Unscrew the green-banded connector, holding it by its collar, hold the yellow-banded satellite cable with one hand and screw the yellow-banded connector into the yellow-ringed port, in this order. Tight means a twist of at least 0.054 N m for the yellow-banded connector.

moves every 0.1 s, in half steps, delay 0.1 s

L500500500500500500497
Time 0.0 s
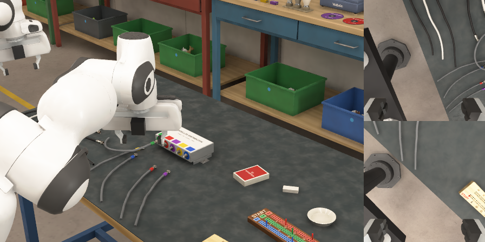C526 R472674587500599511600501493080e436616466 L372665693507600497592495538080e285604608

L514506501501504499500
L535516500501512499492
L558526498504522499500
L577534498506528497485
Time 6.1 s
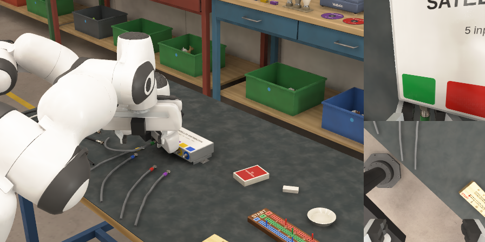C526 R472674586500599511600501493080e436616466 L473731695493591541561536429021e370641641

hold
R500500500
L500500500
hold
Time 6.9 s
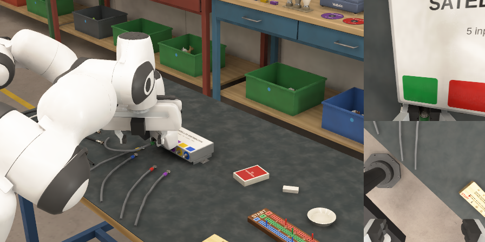C526 R472674586500599511600501493080e436616466 L474731695517598512565498424011e364637650

L500502497439500448500
L502502496450498457510
L503500497467498473500
L501500499488498490500
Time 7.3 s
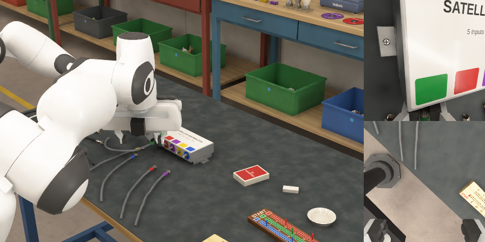C526 R472674587500599511600501493080e436616466 L474731694544588481559457431011e354637667

R501500499
hold
hold
L499500499
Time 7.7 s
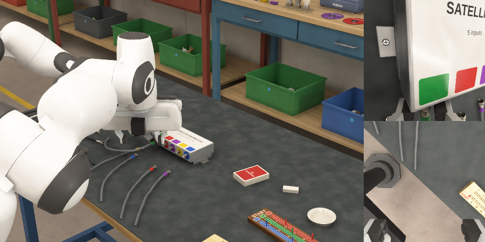C526 R472674587500599511600501493080e436616466 L474731694544588482559456432021e353637667

R500500500 L499502499512500510500
L500502500530500527500
L503500497545502540500
R501500499 L499498501554500548500
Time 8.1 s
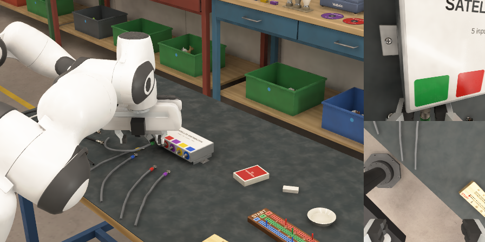C526 R473674587500599511600501493080e436616466 L474732694528596499564481426021e359636657

L497498503557500548500
L500498503553500543500
R499500501 L500498503541500533500
R499500501 L499498501529500523486
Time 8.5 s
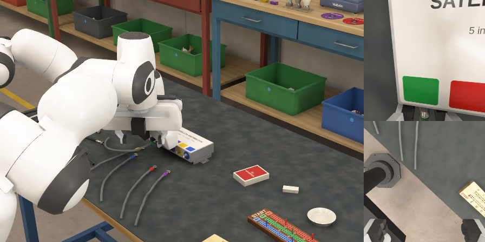C526 R472674587500599511600501493080e436616466 L473732695497594534563528427021e369640644

L499498501516500512500
hold
L500500503
L500500500501500501500
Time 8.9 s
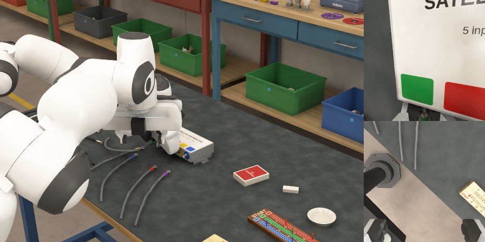C526 R472674586500599511600501493080e436616466 L473731695492591541561537430011e370642641

hold
R500500500
L500500500486500488500
L501502499465500470500
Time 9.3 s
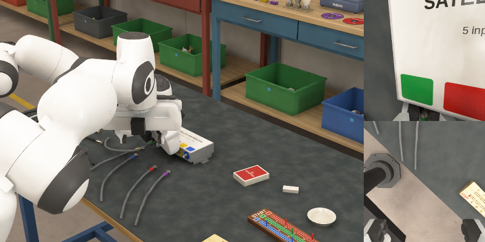C526 R472674587500599511600501493080e436616466 L473731695495592538562533429011e369641642

L500502497447500457500
L502502496437500446500
L502502496439498448500
L500500497450498457510
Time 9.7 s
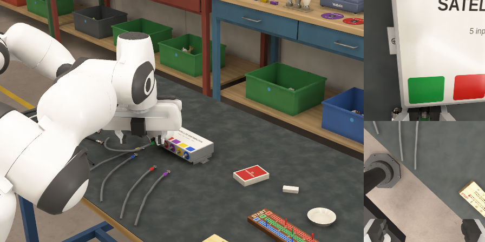C526 R472674586500599511600501493080e436616466 L474731694532594495563474427011e358635659

L501498499467498473500
L501498499488498490500
hold
R501500499 L499500499501500501500
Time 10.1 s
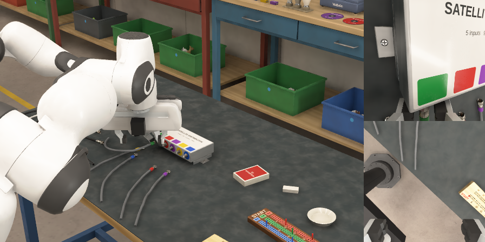C526 R472674587500599511600501493080e436616466 L474731694545588481559456432021e354636666

R500500500 L497504503511500512500
L499504501530500527500
L503500494546502539500e543494428
R500500500 L500498500557500548500e547504421
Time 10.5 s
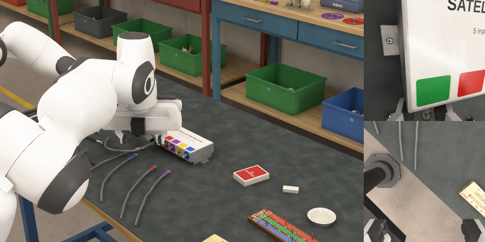C526 R473674586500599511600501493080e436616466 L474732694528596499564481425021e359635657

L498500504557498548500
L500496500550500543500
L499496501540500534500
R499500501 L499498501529500523486
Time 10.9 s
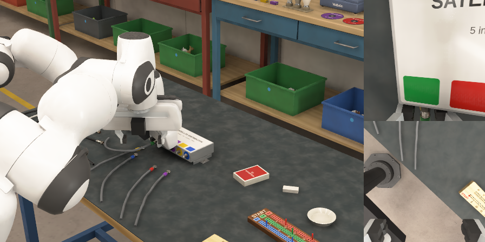C526 R472674587500599511600501493080e436616466 L473731695497594534563528427021e368640644

L500500500518500514500
hold
hold
R500500500 L500500500
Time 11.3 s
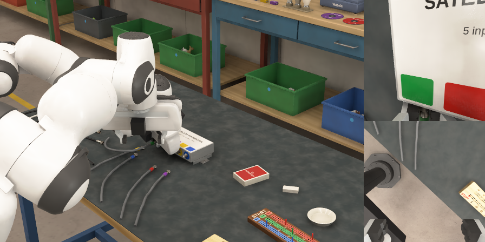C526 R472674587500599511600501493080e436616466 L473731695492591541561538430011e371642642

hold
hold
R500500500 L500500500486500488500
L501502499466500472500
L500502497447500457500
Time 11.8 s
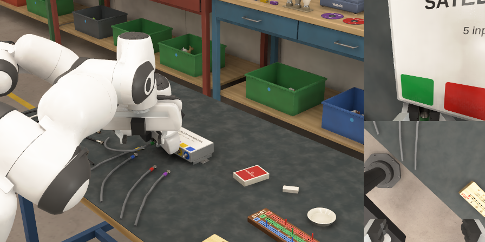C526 R472674587500599511600501493080e436616466 L473731695498594534563528427011e367639646

L502502496437500446500
L502502496439498448500
L502500496450498457500
L501500499469498472500
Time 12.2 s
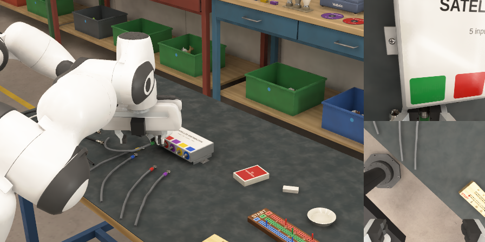C526 R472674586500599512600501493080e436616466 L474731694539591486560463429011e355636663

L501500499486498488500
hold
hold
L500500500500500500510
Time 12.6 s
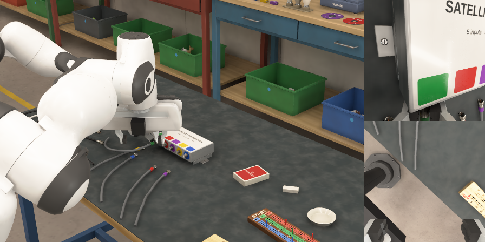C526 R472674587500599511600501493080e436616466 L474731694544588481559456432011e354637666

hold
hold
hold
hold
hold
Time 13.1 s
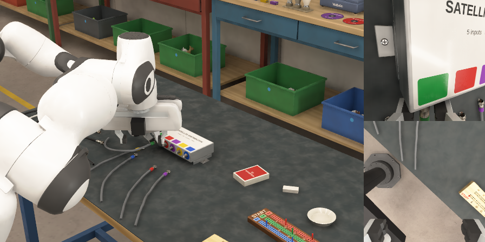C526 R472674587500599511600501493080e436616466 L474731694544588481559456432021e354637666

hold
L500500500512500510500
L497502500530500527500
L502500496545502540500
R500500500 L499498501556500549500
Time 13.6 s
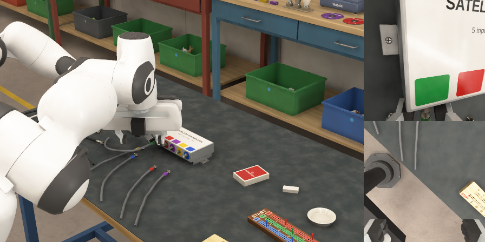C526 R473674586500599511600501493080e436616466 L473732694528596499564481426021e360635657

L500498503557500548500
L500496500553500543500
L500496503542500534500
R500500500 L500496500529500523486
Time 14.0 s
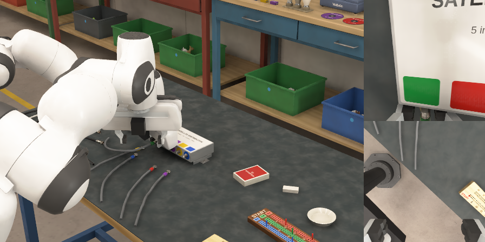C526 R472674587500599511600501493080e436616466 L473732695497594535563529428021e369640643

L499498501516500512500
L500500500
hold
hold
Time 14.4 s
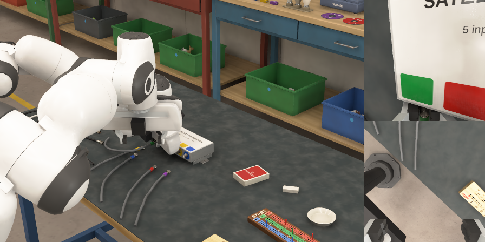C526 R472674586500599511600501493080e436616466 L473731695492591541561537430011e371642641

L500500500
hold
L500502500488500490500
L501502499466500472500
L501504499448500455500
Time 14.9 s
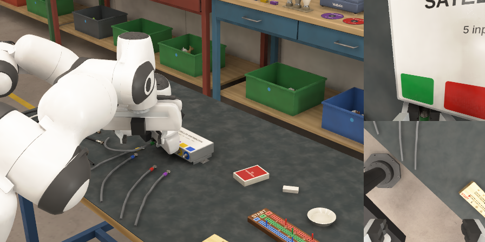C526 R472674587500599511600501493080e436616466 L473731695498594534563528427011e367639645

L502504496437500446500
L502502496439500448500
L503502497448498455510e451506586
L501500499467498473500e466512561
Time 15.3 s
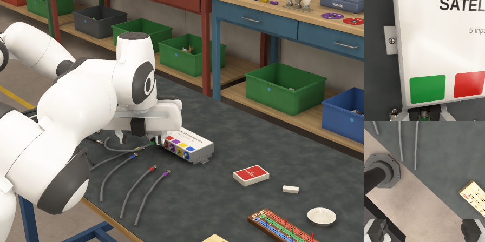C526 R472674587500599512600501493080e436616466 L474731694536593490561468428011e356636663

L501500499488498490500
hold
R501500499
hold
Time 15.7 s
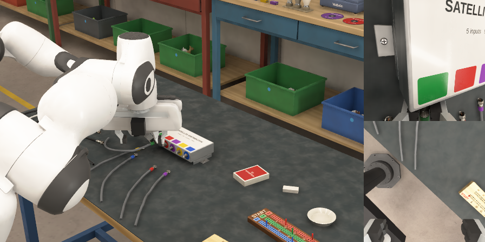C526 R472674587500599511600501493080e436616466 L474731694544588481558456432021e354637666

R500500500 L500500500
L500502500512500510500
L499502501530500527500
L502500496545502540500
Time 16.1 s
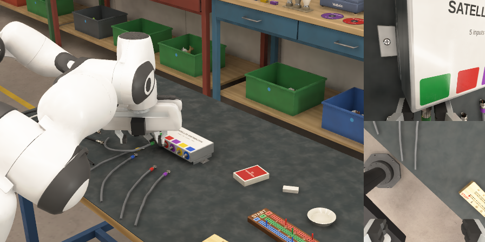C526 R472674587500599511600501493080e436616466 L473732694539591487561464430021e357636661

R500500500 L500498500556500546500
L499498501557500548500
L499496501553500543500
L500496503542500534500
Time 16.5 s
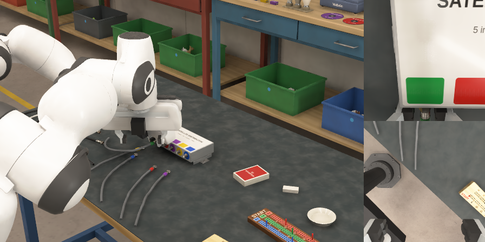C526 R472674587500599511600501493080e436616466 L473731695506597524565514425021e367638645

L500498500529500523486
L500498500516500512500
hold
L500500500501500501500
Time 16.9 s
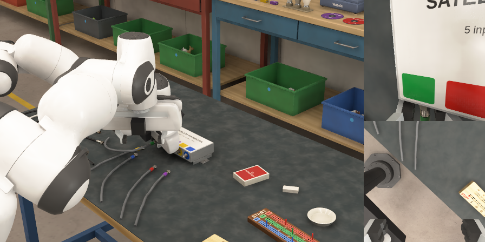C526 R472674587500599511600501493080e436616466 L473731695492591541561537430021e371642641

hold
hold
hold
L500502500488500490500
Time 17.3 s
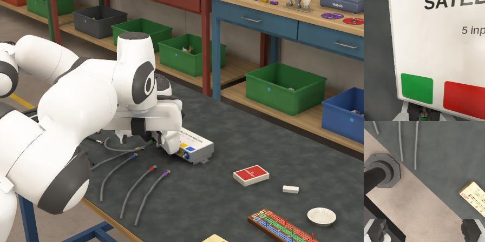C526 R473674587500599511600501493080e436616466 L473731695492591541561537430011e371642641

L500504500466500472500
L500504497447500457500
L500504497436500448500
L502504496439498448500
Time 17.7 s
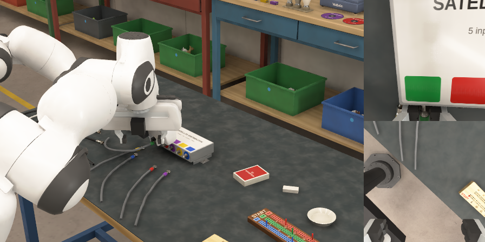C526 R473674586500599511600501493080e436616466 L474731694522597505564490424011e361635653

L502504496448498455510
L502502496469498472500
L501502499488498490500
R500500497
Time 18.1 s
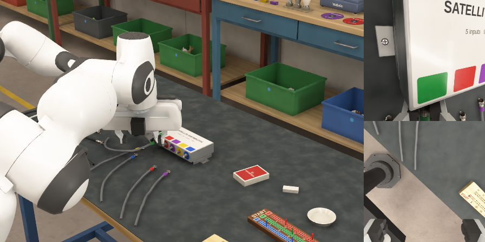C526 R472674587500599511600501493080e436616466 L474731694545587481558455432011e354636666

L501502499
R500500500
L500500500
L499502501512500510500
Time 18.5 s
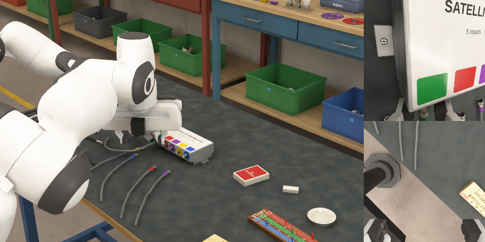C526 R473674587500599511600501493080e436616466 L474731694544588481559456432021e354636665

L499502501530500527500
L502498496545502540500
R500500500 L499498501557500548500
L497498503557500548500
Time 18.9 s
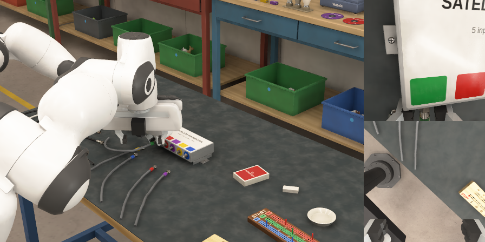C526 R472674587500599511600501493080e436616466 L473732695518598510565495424021e363636651

L501496499552500542500
L500496503541500533500e533528459
R499500501 L500498500529500523486e524524476
L499498501518500514500
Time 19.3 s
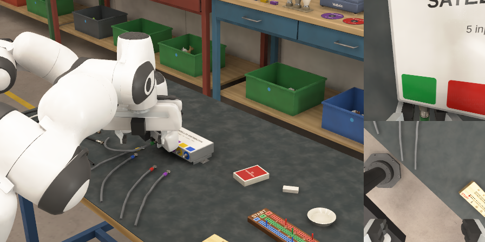C526 R472674587500599511600501493080e436616466 L473731695494592539562534429021e370641642

hold
hold
R500500500
L500502500486500488500
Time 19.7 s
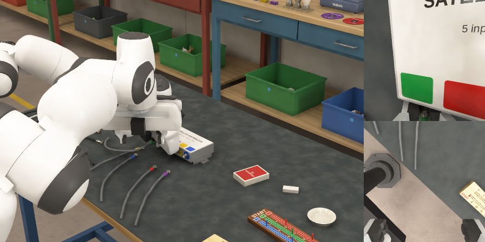C526 R472674587500599511600501493080e436616466 L473731695492591542561538430011e371642640

L501502499466500472500
L501504499447500457500
R500500500 L502504496437500446500
L503502497439498448500
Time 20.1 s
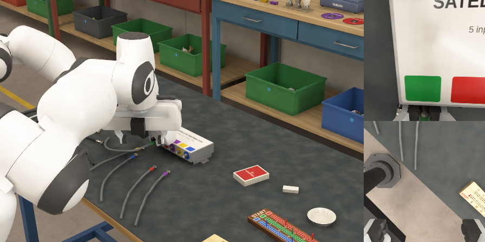C526 R472674586500599512600501493080e436616466 L473731694523597506564489424011e361635653

L503502497450498457510
L503500497469498472500
R501500499 L501500499488498490500
hold
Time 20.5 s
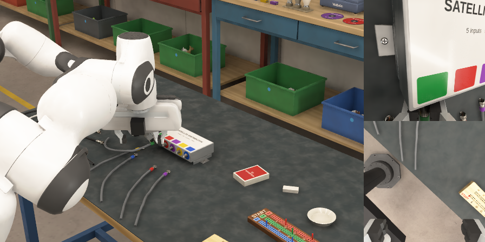C526 R472674587500599511600501493080e436616466 L474731694544588481558456432020e354636666

hold
L499502501512500510500
R500500500 L499502501530500527500
L502500496545500540500
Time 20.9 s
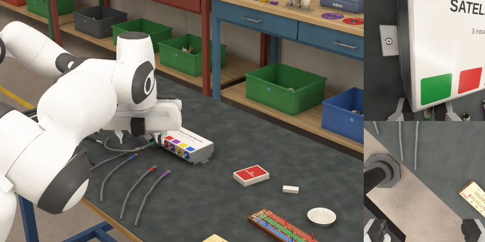C526 R472674586500599511600501493080e436616466 L473732694536593490562469428021e357635660

L500500500554500548500
L498498504557500548500
L499496501553500543500
L500498500542500534500
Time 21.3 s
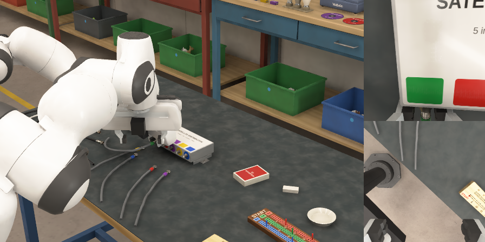C526 R472674587500599511600501493080e436616466 L473731695503596528564520426021e367638644

L500498500529500523486
L499500501516500512500
hold
L500502500501500501500
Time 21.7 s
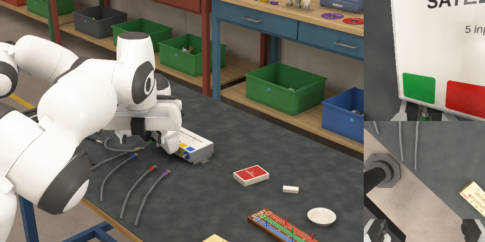C526 R472674586500599511600501493080e436616466 L473731695492591541561537430011e371642640

hold
L500502500486500491500
L501502499466500472500
L500504497448500455500
